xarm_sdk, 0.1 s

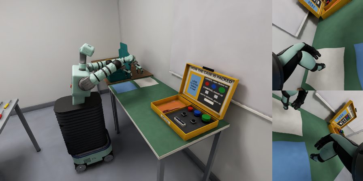R 563 50 940, 0 1 -100, 70 -71 0, 25, tips 13 21 104, 18 59 105, 4 58 105. L 724 121 942, 1 1 -100, -70 71 0, 26, tips 13 -20 105, 18 -58 106, 3 -59 105. Base. Camera 99 -1394 1556, 31 83 -46, 93 -37 -4
right.set_servo_cartesian([562.6, 49.5, 939.8, -179.7, -0.1, 44.8])
right.set_gripper_position(267)
right.move_thumb(12.6, 20.6, 104.2)
right.move_index(17.7, 58.6, 105.1)
right.move_middle(3.6, 58.3, 105.1)
left.set_servo_cartesian([724.1, 121.5, 942.0, -179.7, 0.7, -135.5])
left.set_gripper_position(272)
left.move_thumb(12.6, -20.0, 104.6)
left.move_index(17.8, -58.3, 105.6)
left.move_middle(3.2, -58.6, 105.5)
base.move(0.0, 0.0, 0.0)

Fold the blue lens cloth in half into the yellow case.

right.set_servo_cartesian([562.0, 50.3, 940.1, -179.8, -0.2, 44.8])
right.set_gripper_position(273)
right.move_thumb(12.6, 20.3, 104.3)
right.move_index(17.6, 59.0, 105.4)
right.move_middle(3.5, 57.9, 104.9)
left.set_servo_cartesian([723.4, 122.3, 942.3, -179.7, 0.7, -135.5])
left.set_gripper_position(275)
left.move_thumb(12.2, -19.7, 104.7)
left.move_index(17.7, -58.7, 105.8)
left.move_middle(3.1, -58.6, 105.8)
base.move(-1.9, 3.4, 0.3)
